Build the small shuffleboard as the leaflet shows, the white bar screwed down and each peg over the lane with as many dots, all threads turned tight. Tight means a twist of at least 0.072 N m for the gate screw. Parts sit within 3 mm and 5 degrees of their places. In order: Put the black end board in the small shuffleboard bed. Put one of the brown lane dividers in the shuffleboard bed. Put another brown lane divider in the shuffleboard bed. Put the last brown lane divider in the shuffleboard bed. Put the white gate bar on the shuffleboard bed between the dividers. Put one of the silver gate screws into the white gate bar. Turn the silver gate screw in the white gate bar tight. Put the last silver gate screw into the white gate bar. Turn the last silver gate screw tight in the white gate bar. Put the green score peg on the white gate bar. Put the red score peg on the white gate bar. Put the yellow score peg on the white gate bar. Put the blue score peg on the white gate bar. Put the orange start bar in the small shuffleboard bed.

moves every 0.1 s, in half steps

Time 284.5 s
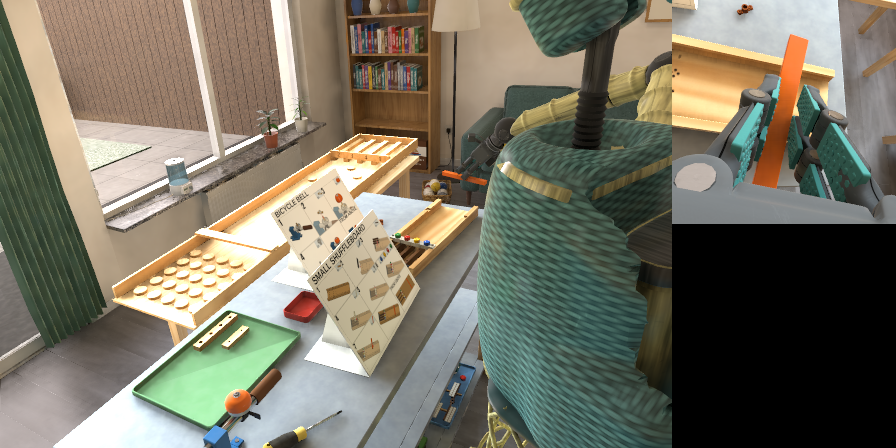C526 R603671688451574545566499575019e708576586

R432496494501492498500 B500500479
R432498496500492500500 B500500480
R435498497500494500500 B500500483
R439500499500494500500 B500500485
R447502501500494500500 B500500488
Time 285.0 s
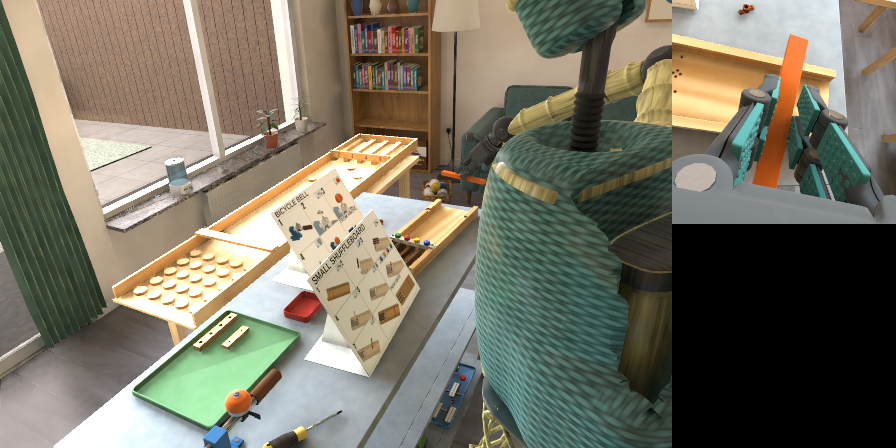C526 R601671687451575545566498575019e706573585

R460502501499494502500 B500500492
R468502502501496503500 B500500495
R471500499502496501500
R470496496
R474496496500498500500
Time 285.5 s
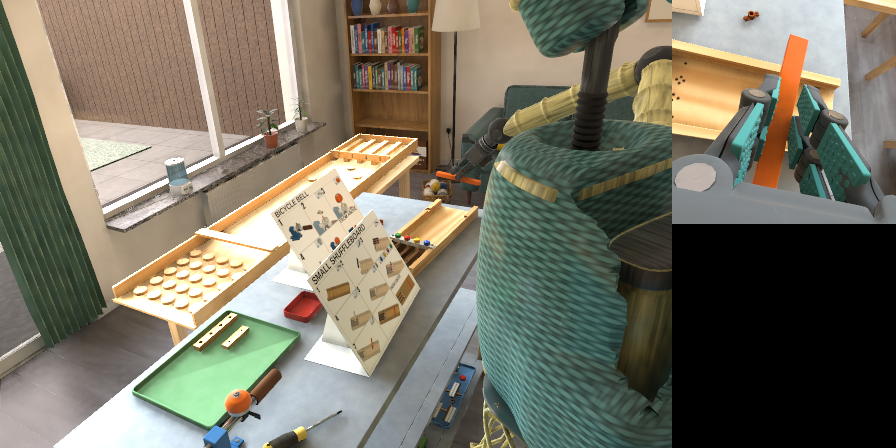C526 R596671687450574544565499576019e702573587

R484496497500498500500
hold
hold
hold
hold
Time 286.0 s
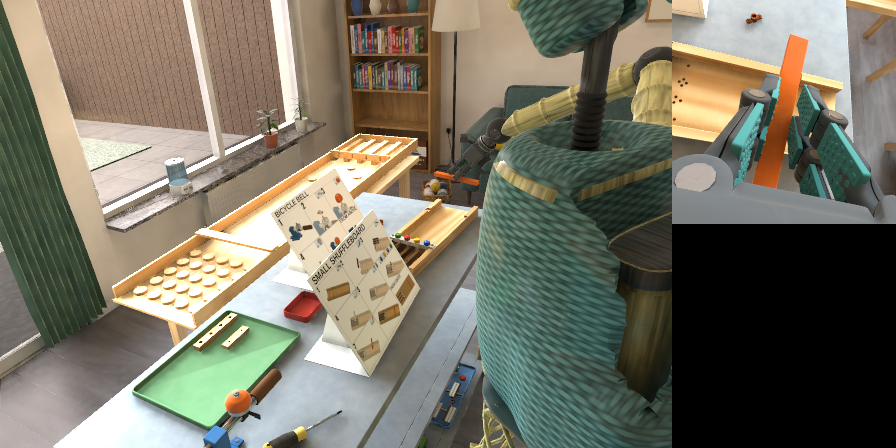C526 R595671687449574543564499577019e701574588

hold
hold
R501506498
R500518500
R498540499
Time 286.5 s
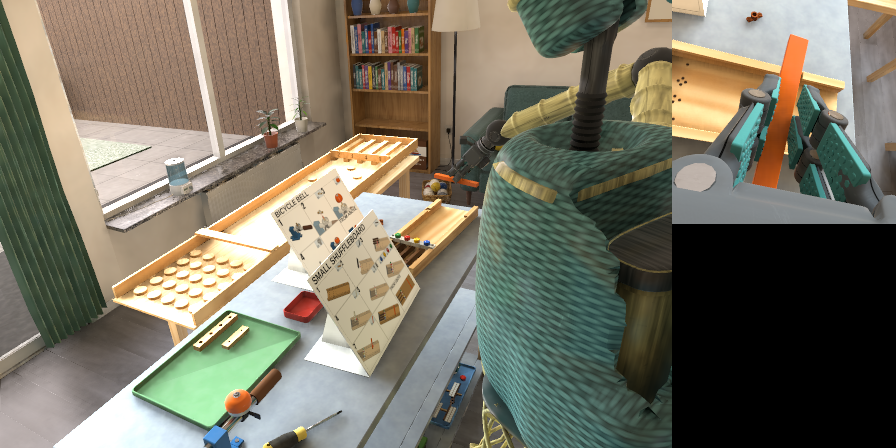C526 R595674687449574543564499577019e701574588

R498560499
R498576499
R499582504
R494586513500498500500
R490582524
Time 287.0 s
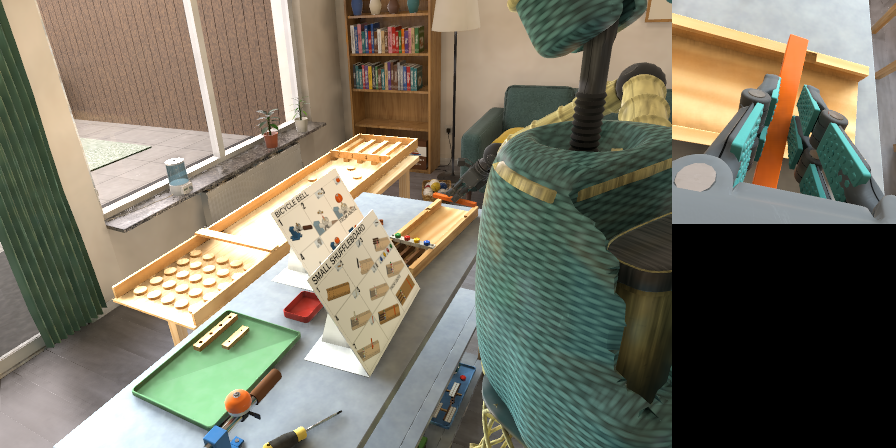C526 R594696689449575542563499578019e695584594

R484568535499496497500
R479546544499494497500
R478526547
R479514544500496500500
R483514532501496498500
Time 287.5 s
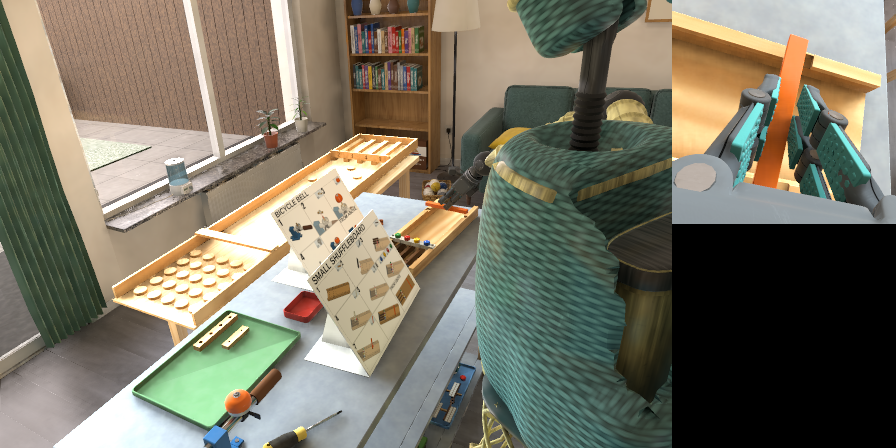C526 R589707701449577539560499580019e688603599

R489520520
R492516510500498500500
R499508504
R500502500
hold
hold
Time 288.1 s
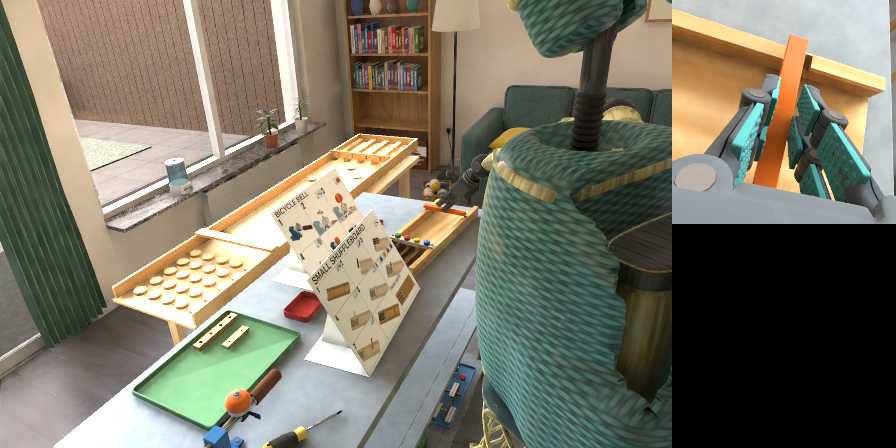C526 R588710704448577538559499581019e685608601

hold
hold
R502498501
hold
hold
hold
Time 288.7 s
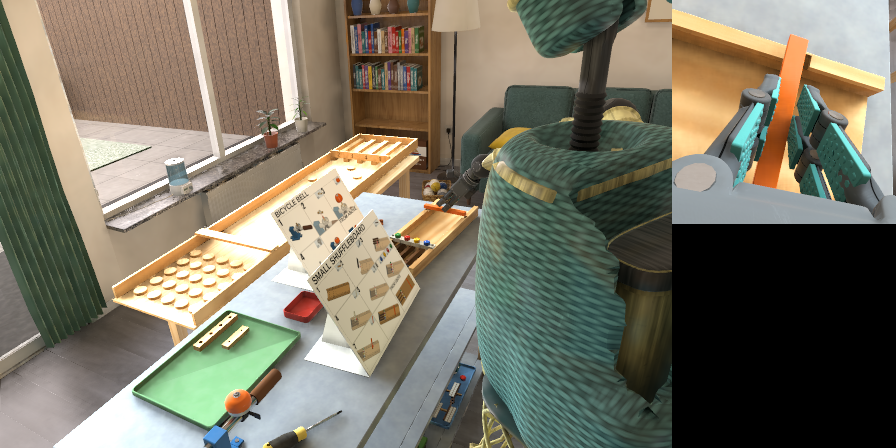C526 R588710704448577538559499581019e685608601

R500500500503500497500
R503502503509500492500
R506504506510500489500
R506504506510500489500
R505504504510500491500
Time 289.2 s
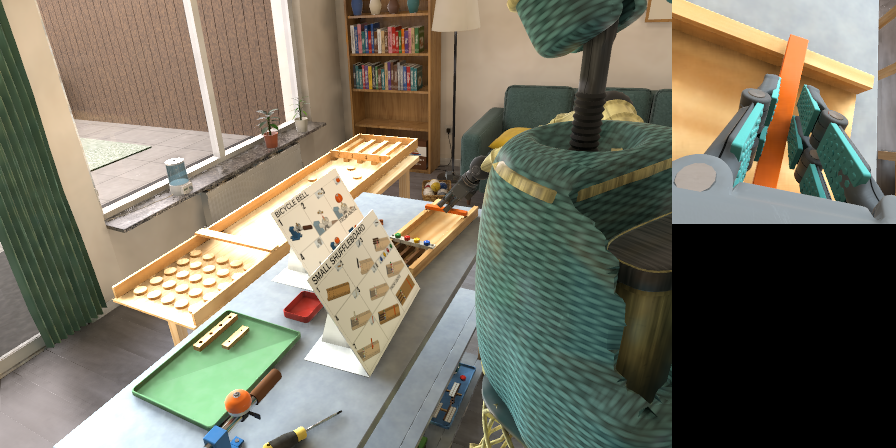C526 R589712705454577544558488581019e682603602

R504506501
R500506500
R496506501501498498500
R494502500
R494502498501498503500
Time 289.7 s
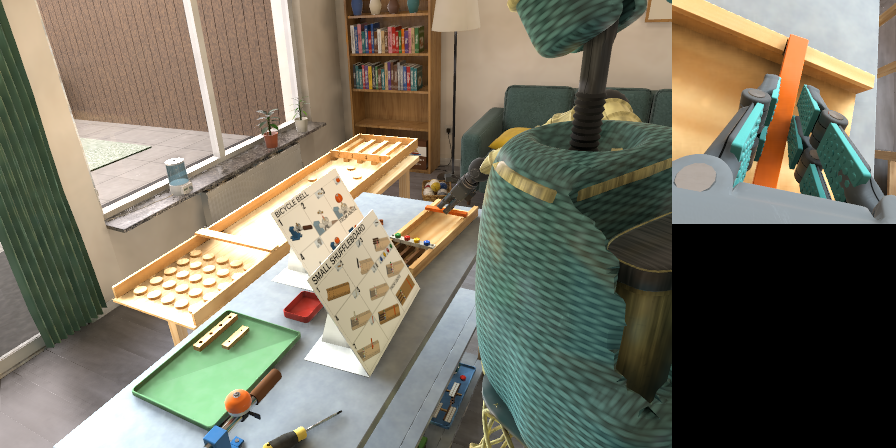C526 R589713706455577545557486581019e679602602

R497502497503500505500
R499502496503502503500
R499502496499504504500
R498504499491502508500
R501506503486500510500
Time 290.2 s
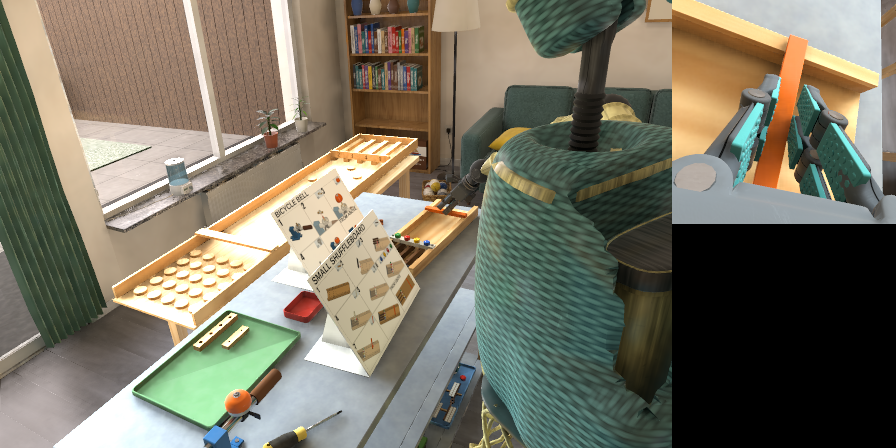C526 R589714705453576544559490580019e682605602

R506508502488500511500
R503506503493500508500
hold
hold
R499500497500500500500
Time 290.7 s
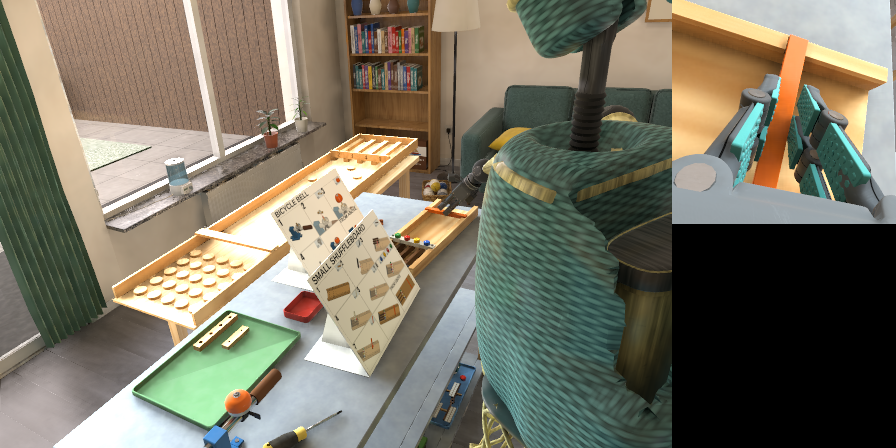C526 R590715706449576539559498581019e685613601

R501500498
R500500500500500500510
R500500500500500500509
R499496497
R501488492
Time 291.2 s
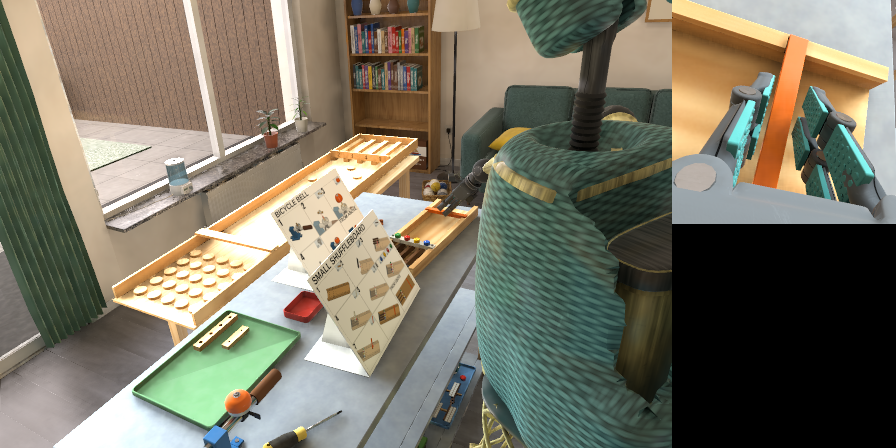C526 R590715706448576539559499581029e685613601

R504470482500500500540
R506440468500500500540
R507414454500500500540e541418480
R510400444500500500540
R509396442500500500540
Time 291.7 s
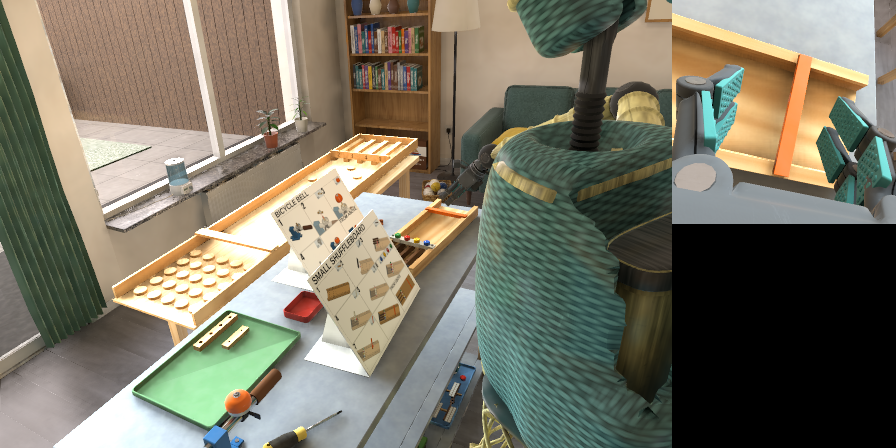C526 R592695695448576540559498580080e694597596

R510404444498500499535
R508422456
R505450472
R501476485
R499492496
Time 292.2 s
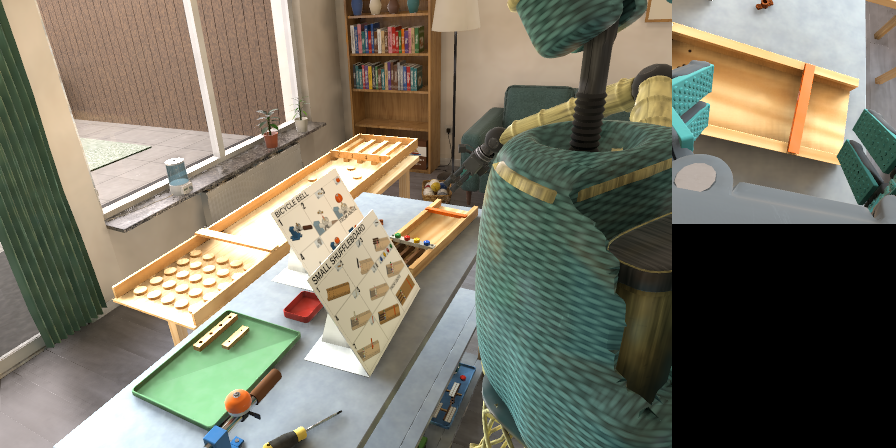C526 R594681686448576539560499580112e703585590

R498496499
hold
hold
hold
hold
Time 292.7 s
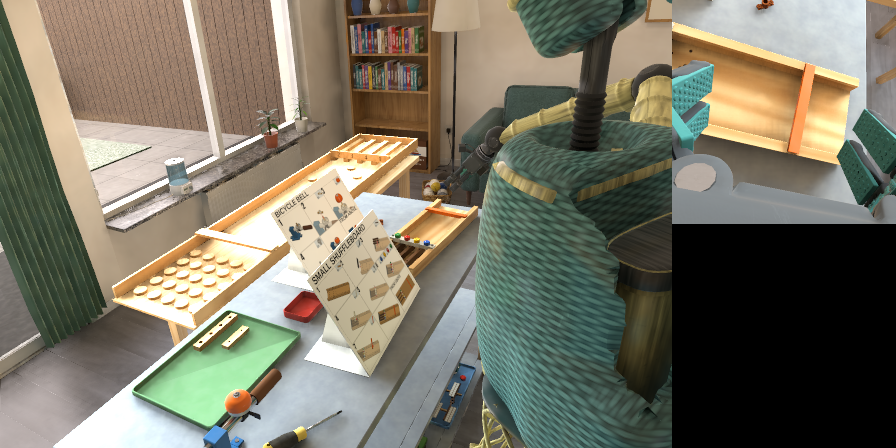C526 R594680686448576539559499580112e704585590

hold
hold
hold
hold
hold
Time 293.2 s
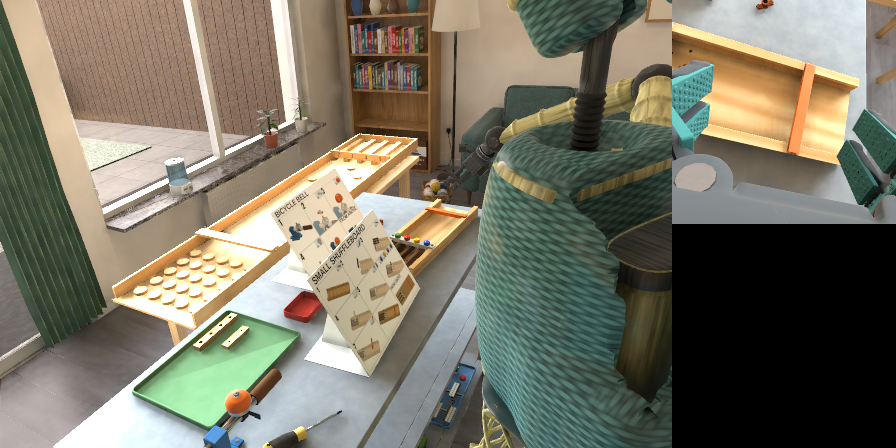C526 R594680686448576539559499580112e704585590

done
